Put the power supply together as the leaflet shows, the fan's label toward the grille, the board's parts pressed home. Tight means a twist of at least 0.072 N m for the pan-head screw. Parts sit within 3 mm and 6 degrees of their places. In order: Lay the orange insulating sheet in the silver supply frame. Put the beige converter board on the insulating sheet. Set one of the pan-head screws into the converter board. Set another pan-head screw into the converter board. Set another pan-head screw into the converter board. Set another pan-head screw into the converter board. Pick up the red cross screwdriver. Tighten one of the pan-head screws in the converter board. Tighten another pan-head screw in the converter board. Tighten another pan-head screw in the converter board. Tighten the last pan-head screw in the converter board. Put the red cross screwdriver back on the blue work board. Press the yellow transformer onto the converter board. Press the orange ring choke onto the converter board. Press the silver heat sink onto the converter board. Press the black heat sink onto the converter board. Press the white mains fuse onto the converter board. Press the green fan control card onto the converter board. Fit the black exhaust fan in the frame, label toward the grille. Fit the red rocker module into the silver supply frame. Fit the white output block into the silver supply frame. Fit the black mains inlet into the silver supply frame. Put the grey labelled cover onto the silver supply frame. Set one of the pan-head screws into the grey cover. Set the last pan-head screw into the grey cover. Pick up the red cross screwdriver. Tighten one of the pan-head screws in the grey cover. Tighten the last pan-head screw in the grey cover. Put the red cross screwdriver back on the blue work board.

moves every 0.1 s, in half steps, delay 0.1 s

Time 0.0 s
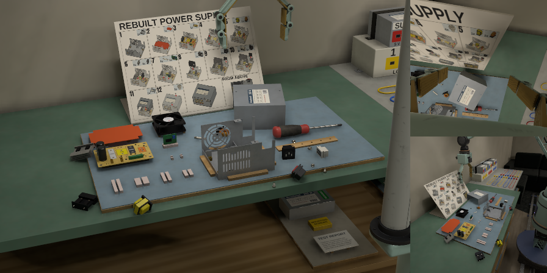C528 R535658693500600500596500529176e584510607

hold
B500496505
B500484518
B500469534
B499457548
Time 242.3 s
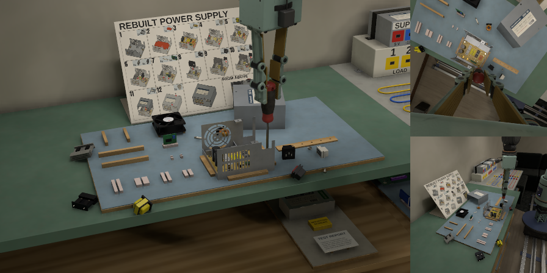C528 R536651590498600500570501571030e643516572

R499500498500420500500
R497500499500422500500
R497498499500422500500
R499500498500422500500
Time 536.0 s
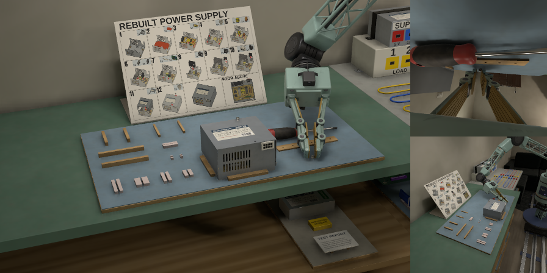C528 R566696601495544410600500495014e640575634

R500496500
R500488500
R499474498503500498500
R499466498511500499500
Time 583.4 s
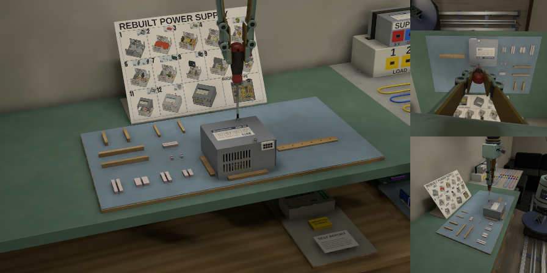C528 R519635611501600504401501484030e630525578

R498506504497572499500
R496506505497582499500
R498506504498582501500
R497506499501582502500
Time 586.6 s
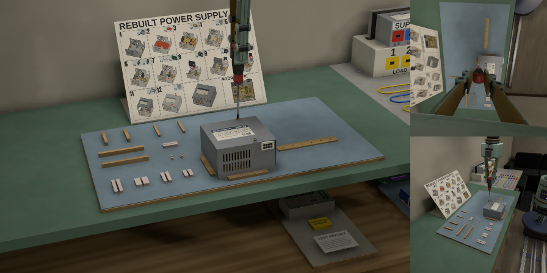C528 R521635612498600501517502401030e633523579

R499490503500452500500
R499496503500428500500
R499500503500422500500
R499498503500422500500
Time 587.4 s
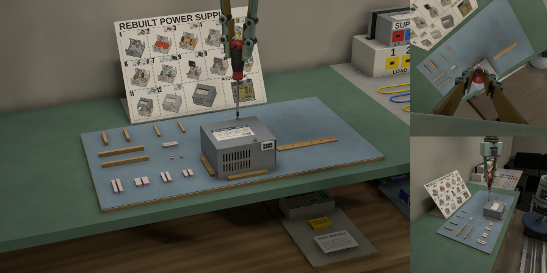C528 R520634614498600499595502468030e633523581

R497498502500420500500
R497500502500420500500
R498500501500422500500
R497502499500422500500
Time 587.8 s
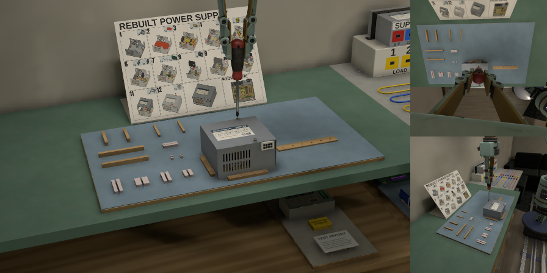C528 R520633614499600498596502528030e631525582

R496502500500422500500
R496500500502422499500
R497498499502420499500
R498498497500418500500
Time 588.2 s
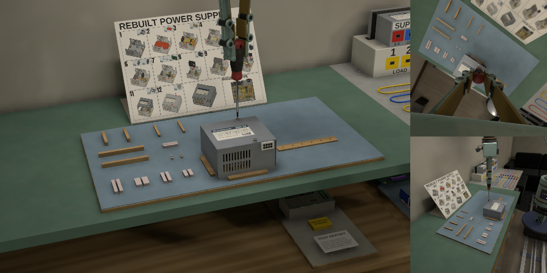C528 R519633614501600498562501578030e629527582

R498500497500418500500
R498500497500418500500
R499500498500420500500
R499500498500420500500
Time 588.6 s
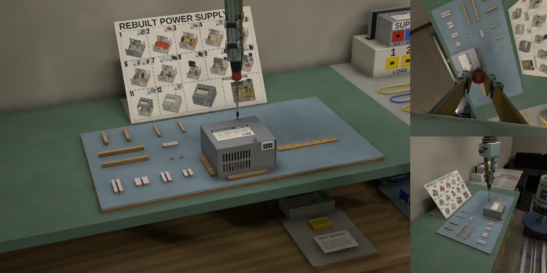C528 R519633613502600499505501600030e628528582

R498500497500418500500
R500500496502418499500
R500500496502418499500
R500500496500418500500
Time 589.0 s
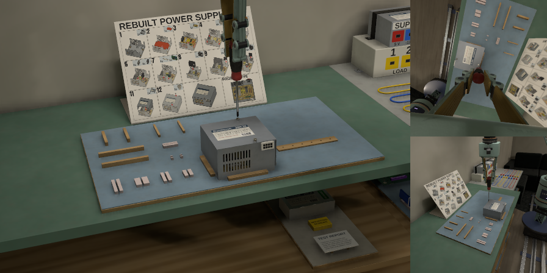C528 R518634613503600501445501583030e628528580

R501500497500418500500
R503498498500418500500
R503498498500420500500
R502498499500420500500
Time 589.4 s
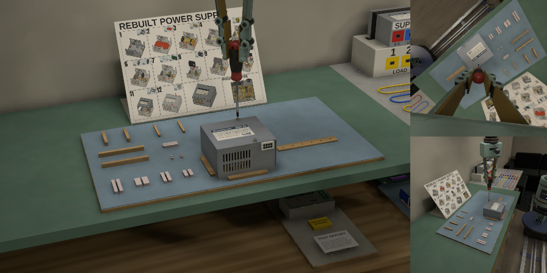C528 R519633612502600502406501535030e629526579

R502500499500418500500
R503502498500430500500
R502510499500464500500
R500514500
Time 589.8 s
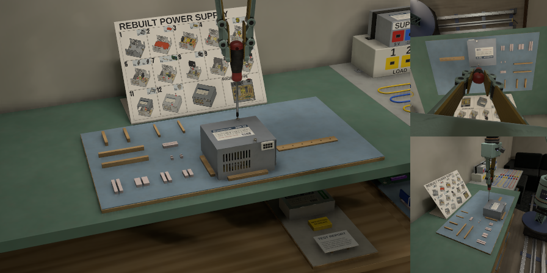C528 R519634612501600503401501488030e630525579

hold
hold
R499506503500536500500
R498506504498570501500
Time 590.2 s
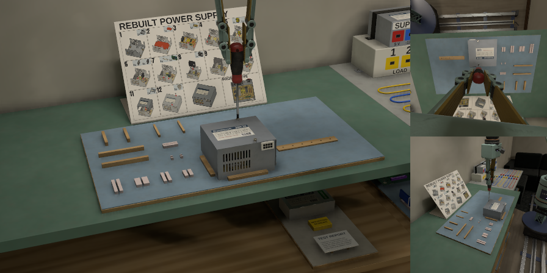C528 R519635612501600502400501498030e629526579

R498506504497582499500
R498506504500582500500
R498506501500582500500
R498506501500582500500
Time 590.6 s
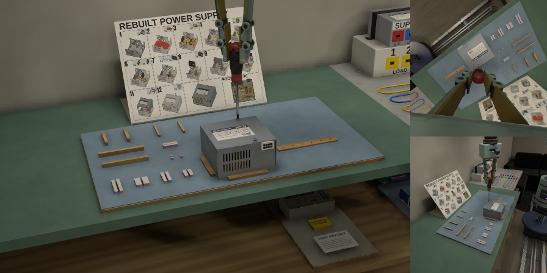C528 R519635613502600500417502556030e628527581

R498506501500584500500
R498506501500584500500
R501506502501582502500
R499506503501582502500
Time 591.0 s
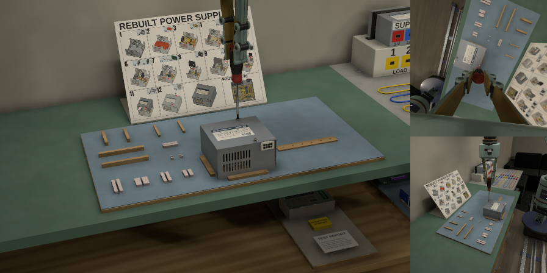C528 R519635613502600499466501594030e628528581

R499506503500582500500
R499506503500582500500
R501506502501582502500
R501506502501582502500
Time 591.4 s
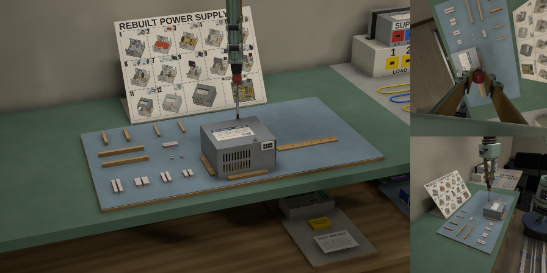C528 R519635613501600498527501596030e629527582

R501506502501580502500
R501506502501582502500
R501506502501582502500
R501506502500580500500
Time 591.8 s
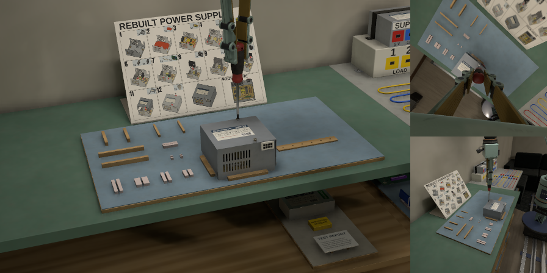C528 R519635614500600498577501563030e630526582

R501506502501580502500
R503506501501582502500
R500506500501582502500
R500506500501582502500
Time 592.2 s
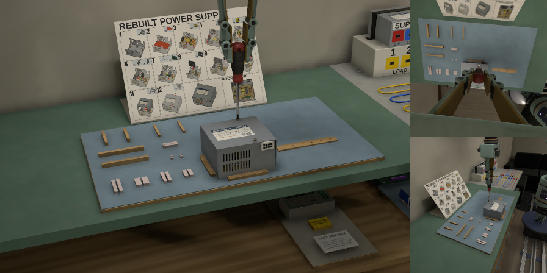C528 R520635614499600499600501508030e631525581

R500506500501582502500
R500506500501580502500
R500506500501582502500
R499506498501582502500
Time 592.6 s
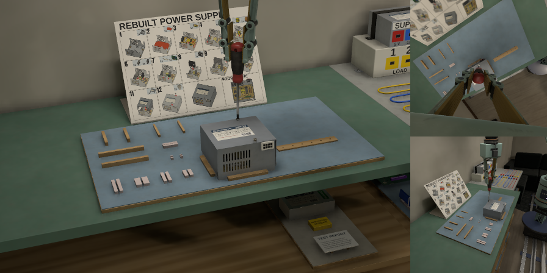C528 R520635613499600500586501449030e632524581

R499506498501580502500
R499506498501580502500
R499506498503582501500
R499506498503582501500
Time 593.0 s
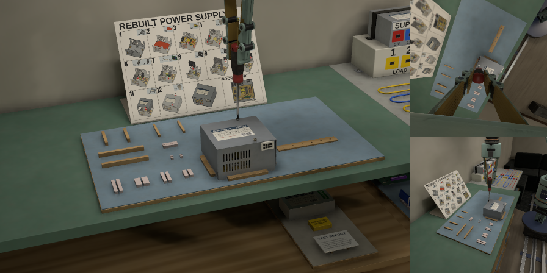C528 R520635613499600501541501409030e632524580

R499502498501566502500
R500494500501534502500
R498490501503494501500
R499490503503454501500
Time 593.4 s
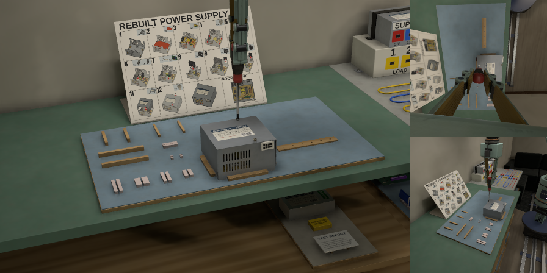C528 R520634613499600501517502401030e632523580

R501494502500430500500
R501498502500424500500
R499500503500422500500
R499500503500422500500
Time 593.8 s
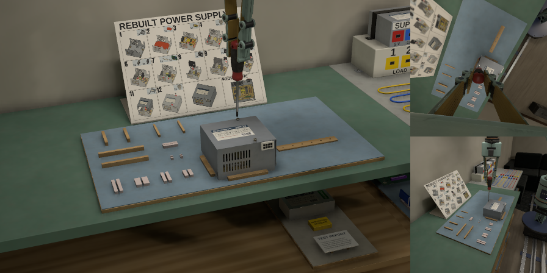C528 R520634613498600501568502426030e633523580

R499500503499422498500
R498498501500422500500
R498500501500422500500
R498500501500420500500
